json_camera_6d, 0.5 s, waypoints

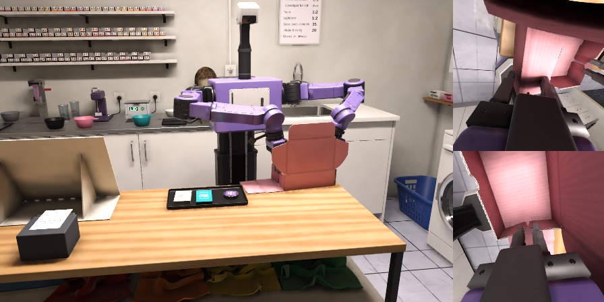R 204 70 1372, 17 95 27, 22 24 -95, 20. L 387 47 1439, -37 91 18, -90 -31 -29, 56. Base. Camera 1384, -1 -96 -28
{"right": {"position": [0.204, 0.070, 1.372], "rotation": [0.962, -0.216, 0.165, 0.216, 0.237, -0.947], "gripper": 0.020}, "left": {"position": [0.387, 0.047, 1.439], "rotation": [0.214, 0.271, -0.939, -0.905, -0.308, -0.295], "gripper": 0.056}, "base": [0.000, 0.000, 0.000]}

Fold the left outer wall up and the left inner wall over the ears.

{"right": {"position": [0.203, 0.078, 1.374], "rotation": [0.964, -0.209, 0.165, 0.215, 0.246, -0.945], "gripper": 0.021}, "left": {"position": [0.394, 0.074, 1.447], "rotation": [0.213, 0.270, -0.939, -0.976, 0.106, -0.191], "gripper": 0.039}, "base": [0.000, 0.000, 0.000]}
